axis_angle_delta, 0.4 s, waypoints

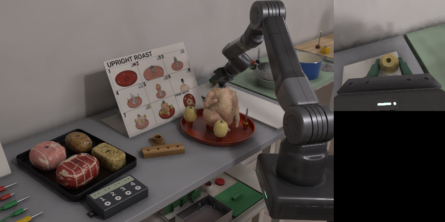R 255 -755 40, 38 -66 -65, -86 -51 0, 50. Camera 485 1054 763, 0 -89 -45, -100 -2 2

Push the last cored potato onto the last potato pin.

position: -1.0 2.9 4.0; rotation: 0.02 0.01 1.00 5.7; gripper: 4.1
